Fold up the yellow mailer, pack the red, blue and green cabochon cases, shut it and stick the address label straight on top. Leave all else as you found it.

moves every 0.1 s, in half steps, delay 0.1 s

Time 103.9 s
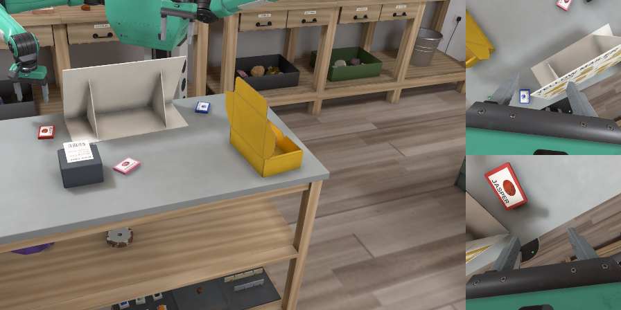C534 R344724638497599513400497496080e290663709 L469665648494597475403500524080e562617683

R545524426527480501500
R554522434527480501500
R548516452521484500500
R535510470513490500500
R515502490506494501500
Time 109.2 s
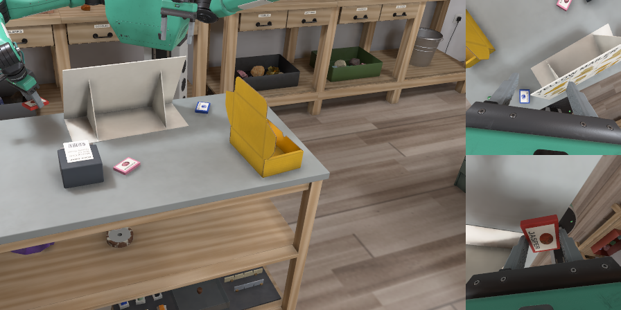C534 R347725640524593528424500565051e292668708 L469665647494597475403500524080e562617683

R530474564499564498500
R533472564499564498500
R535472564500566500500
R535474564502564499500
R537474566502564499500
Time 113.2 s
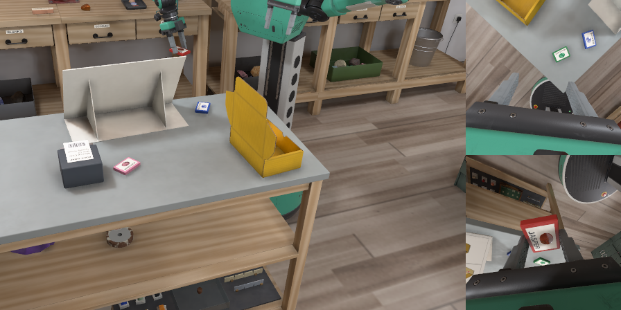C534 R466713750531593480555500583051e407663844 L559665691486597478417500555080e658617692

B480521490
B486515492
B491510495
B495505498
B499503499
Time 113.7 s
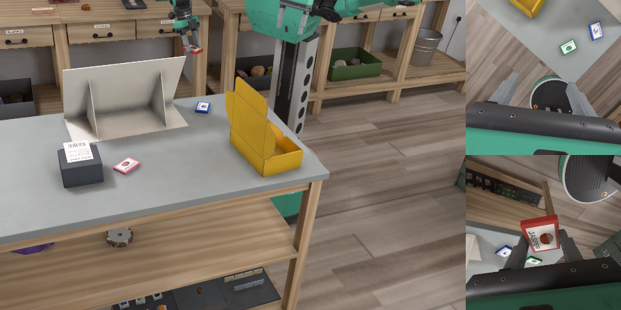C534 R477713755530593478558500581051e422663851 L568665693485597479419500558080e668617691

B501507497
B502514495
B502521492
B503527490
B504533487
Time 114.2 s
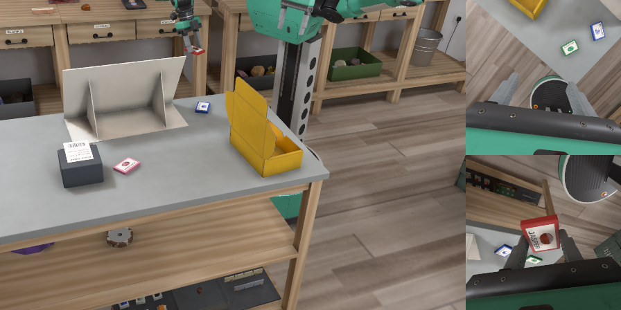C534 R480713754530593478559500580051e427663850 L570665690485597479420500560080e670617686

B504539485
B505545483
B506550481
B507555479
B507560478
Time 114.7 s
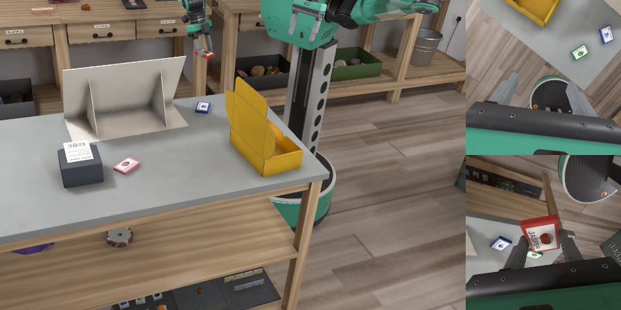C534 R493713745529593476564500577051e445663844 L579665676484597480423500564080e678617667

B507563476
B508566475
B509569474
B509571473
B509572472
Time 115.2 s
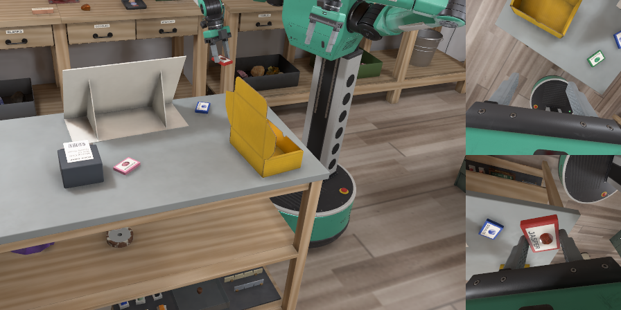C534 R511713729526593474571500571051e473663833 L591665653482597482429500571080e689617635

B509572473
B509573473
B509574472
B509572472
B509572473
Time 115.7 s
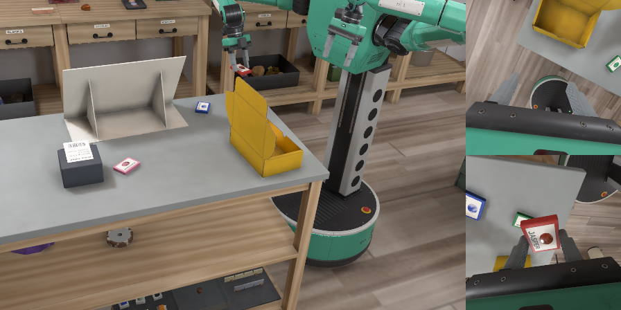C534 R530713709523593471578500563051e502663817 L601665626480597484437500578080e697617598

B508569474
B508565475
B507562476
B507558478
B506554480
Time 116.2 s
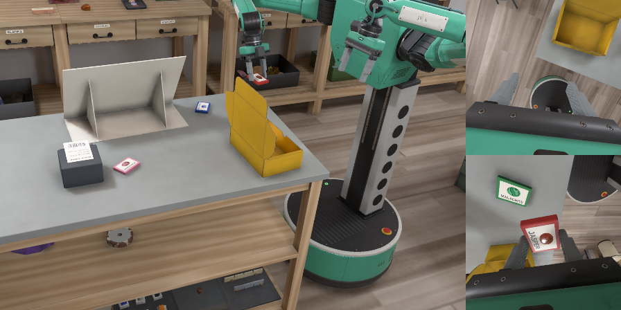C534 R546713689521593469583500555051e529663799 L609665599478597486445500583080e701617562

B506550481
B505544483
B504539485
B503532488
B503526490
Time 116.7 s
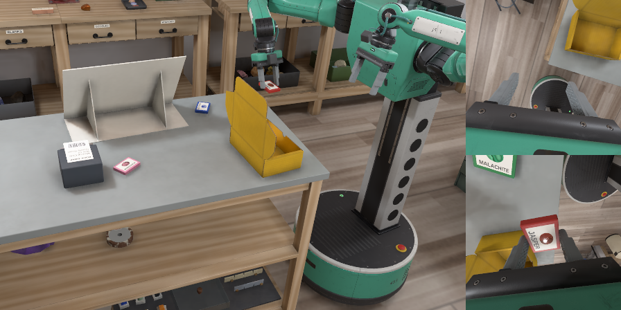C534 R556713675518593468587500550051e546663785 L613665580477597487450500587080e703617537

B503519493
B502513495
B501507497
hold
hold
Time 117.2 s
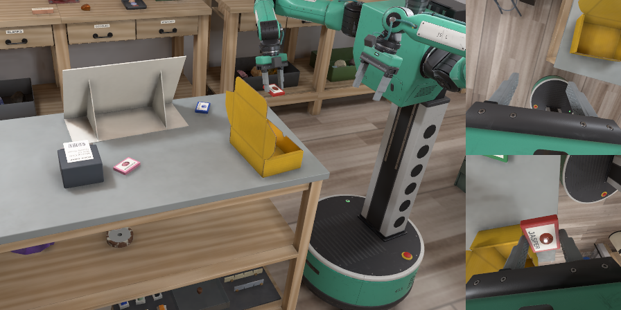C534 R559713669518593468588500547051e552663780 L613665573477597488453500588080e702617528

hold
hold
hold
R500500482
R498504460
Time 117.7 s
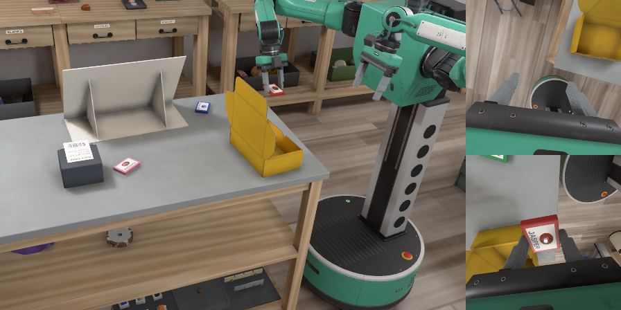C534 R559713669518593467588500547051e552663780 L613665574477597488453500588080e702617528

R494510427
R490514401
R490516386
R489516381e463508385
R489516384e472506385
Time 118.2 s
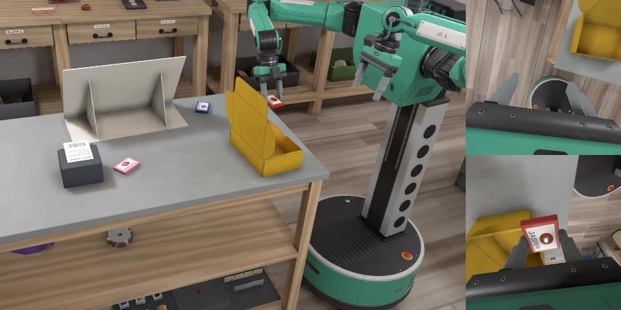C534 R556716646518593468588499548051e541666753 L613665574477597488453500588080e702617528

R490516386
R489516387498500501500
R488512392
R493512417
R496508446
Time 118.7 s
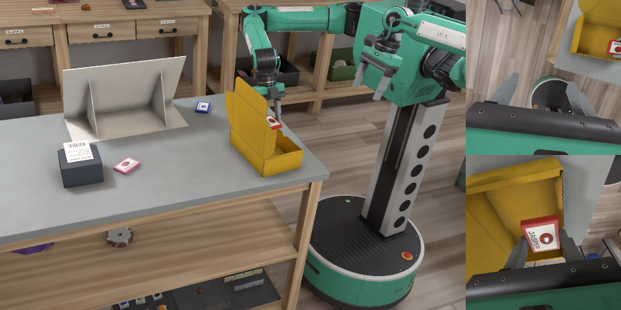C534 R553720618518593468588499548051e538668728 L613665574477597488453500588080e702617528

R498502476
hold
hold
hold
R500512503
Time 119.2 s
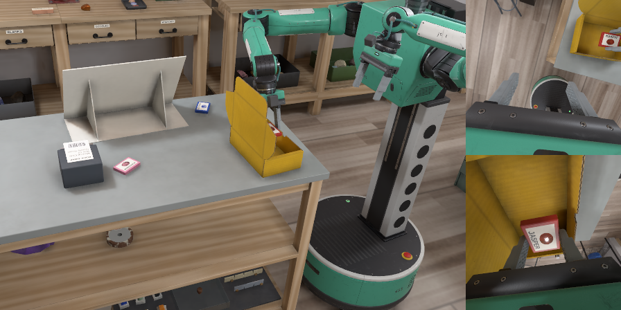C534 R553722610518593467588500548051e539669721 L613665574477597488453500588080e702617528

R500532503
R500558503
R501576504
R501578504
R501566504e505526496
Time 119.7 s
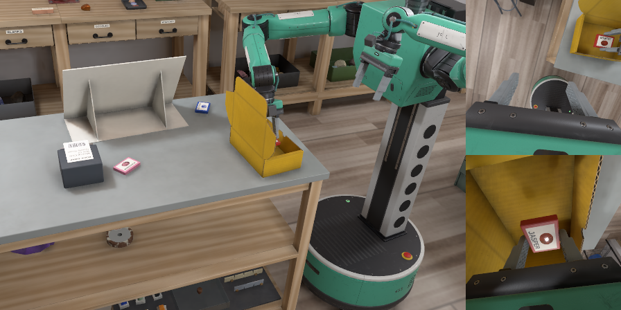C534 R553733610518593467588500548051e539675721 L613665574477597488453500588080e702617528

R501544502e503516495
R501524502
R503510503
hold
hold
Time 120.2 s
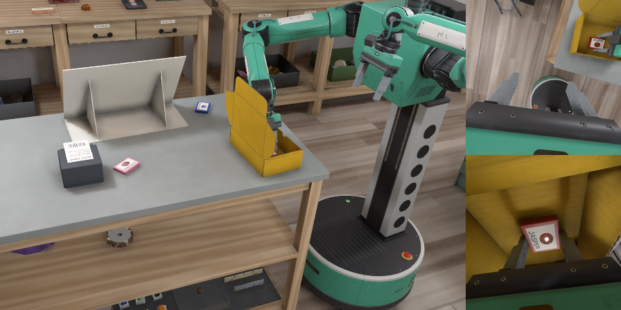C534 R552744610518593467588500547051e540679721 L613665574477597488453500588080e702617528

R501498502500500500500
hold
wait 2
R501498502500500500522
hold
hold
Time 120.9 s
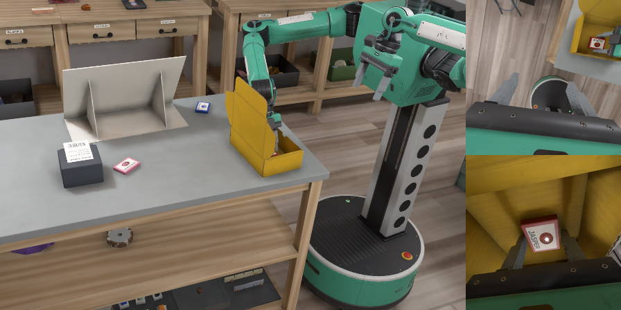C534 R553744610518592467588500547068e540679721 L613665574477597488453500588080e702617528

hold
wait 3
R500486503
R501470504501500502500
R499440506
R501416507
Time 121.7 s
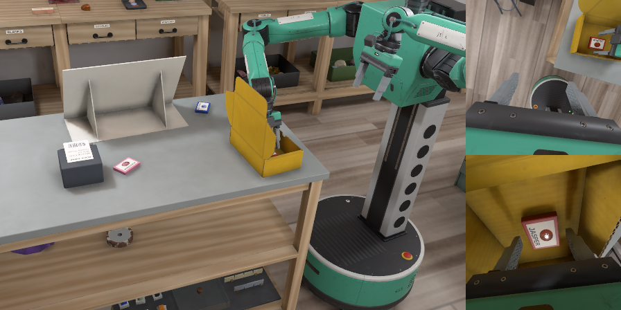C534 R553740611518593467588500547073e540676721 L613665574477597488453500588080e702617528

R496414524503504500500
R492426543507508502500
R484448574513512503500
R480470600517516502500
R477484619520520502500e502468584
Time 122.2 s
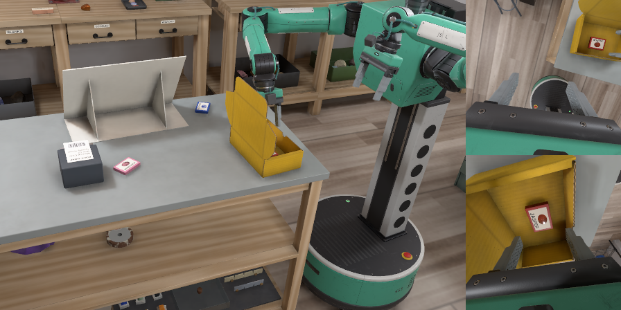C534 R551722619515595471591499542073e538667728 L613665573477597488453500588080e702617528

R475490626521522503500
R469496625522522505500
R461500619522522505500
R445504606521522503500
R428510594521522503500
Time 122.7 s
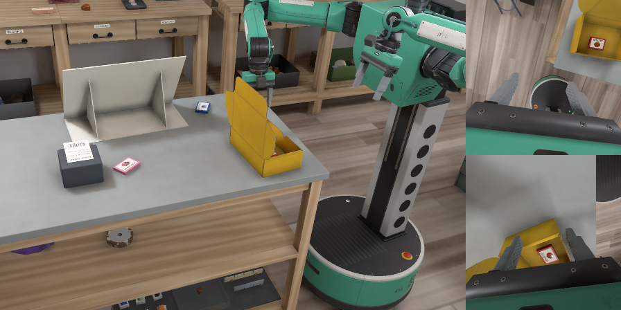C534 R542720651507599486597496523073e540661751 L613665574477597488453500588080e702617528

R412518579521520503500e505494525
R400522568519518505500e502494506
R394524563519518505500e499498496
R391524563519518505500e495502488
R394522560518518503500
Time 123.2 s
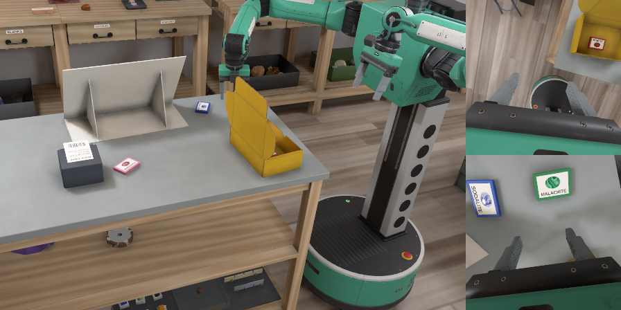C534 R518725671503600503600496504073e542659758 L613665574477597488453500588080e702617528

R398522559517518504500
R416518549514516504500
R442512533511510504500
R470506517
R490502506503502503500
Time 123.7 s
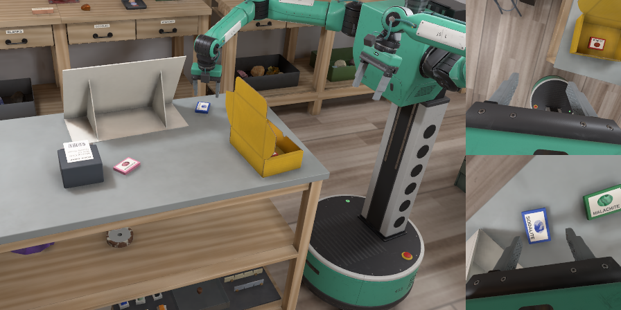C534 R494730684503599516599499489073e541660754 L613665574477597488453500588080e702617528

hold
hold
R503498500
hold
R503506500500498500500
R502528499
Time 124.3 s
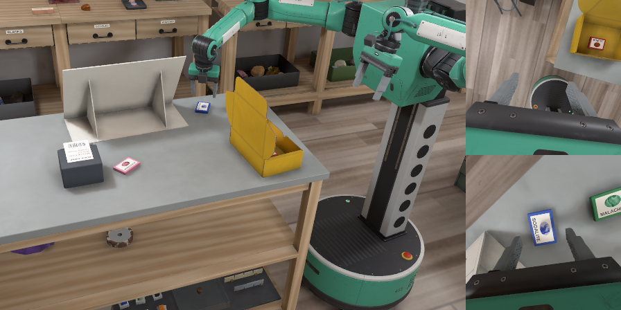C534 R493731685502599517599500489073e541661753 L613665574477597488453500588080e702617528

R500550500500498500500
R500558500500498500500
R501552504500498500500
R501536504
R503520503
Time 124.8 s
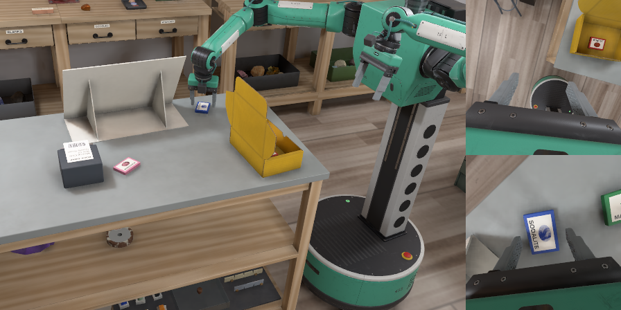C534 R492744685502598517600500491073e541667751 L613665574477597488453500588080e702617528

R503508500
hold
hold
hold
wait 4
R503498500500500500460
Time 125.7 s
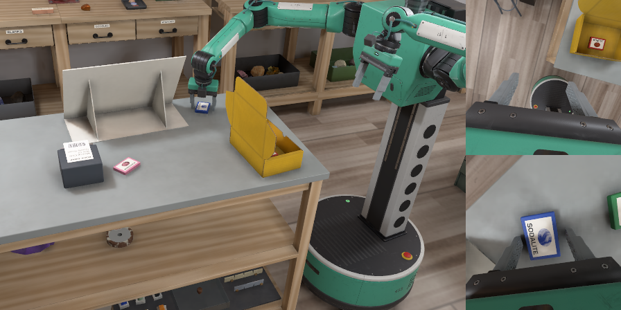C534 R492746685502599517600500491073e541667751 L613665574477597488453500588080e702617528

R503498500500500500460
R503498500500500500460
R501498502500500500490
R501498502500500500490
R503498500500500500490
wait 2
R501498502
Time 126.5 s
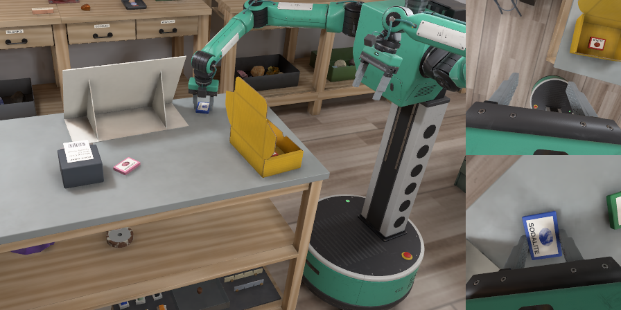C534 R492745685502598517600500491051e541667751 L613665574477597488453500588080e702617528

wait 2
R503484500
R509468498
R528454487498496501500
R551448473500490500500e498472501
R576448460500486500500
